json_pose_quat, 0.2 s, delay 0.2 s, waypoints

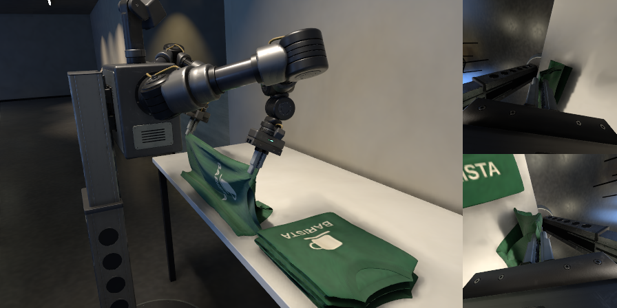R 314 -298 203, -46 0 -89, -89 0 46, 5. L 315 332 204, -47 0 -89, 89 0 -47, 7. Base. Camera -163 -1207 555, 39 88 -28, 91 -42 -4
{"right": {"position": [0.314, -0.298, 0.203], "rotation": [0.168, 0.687, -0.687, -0.168], "gripper": 0.005}, "left": {"position": [0.315, 0.332, 0.204], "rotation": [0.168, -0.687, -0.686, 0.171], "gripper": 0.007}, "base": [0.000, 0.000, 0.000]}

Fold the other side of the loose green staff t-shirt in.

{"right": {"position": [0.303, -0.298, 0.221], "rotation": [0.181, 0.683, -0.684, -0.180], "gripper": 0.006}, "left": {"position": [0.304, 0.331, 0.222], "rotation": [0.161, -0.689, -0.688, 0.164]}, "base": [0.000, 0.000, 0.001]}
